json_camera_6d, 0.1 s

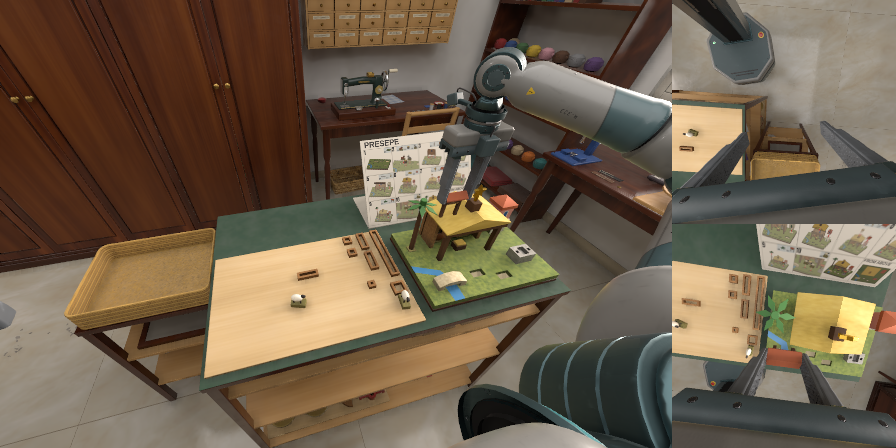R 283 -68 633, 0 75 66, 97 -17 19, 57. L -468 132 299, 0 75 66, -89 30 -34, 128. Base. Head -27 41. Camera 1448, 0 -75 -66
{"right": {"position": [0.283, -0.068, 0.633], "rotation": [-0.254, -0.642, 0.723, 0.967, -0.165, 0.194], "gripper": 0.057}, "left": {"position": [-0.468, 0.132, 0.299], "rotation": [0.455, 0.590, -0.667, -0.891, 0.302, -0.340], "gripper": 0.128}, "base": [0.000, 0.000, 0.000], "head": [-0.471, 0.724]}

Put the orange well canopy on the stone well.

{"right": {"position": [0.349, -0.072, 0.638], "rotation": [-0.253, -0.643, 0.723, 0.967, -0.170, 0.188], "gripper": 0.046}, "left": {"position": [-0.468, 0.132, 0.299], "rotation": [0.455, 0.590, -0.667, -0.891, 0.302, -0.340], "gripper": 0.128}, "base": [0.000, 0.000, 0.000], "head": [-0.470, 0.724]}
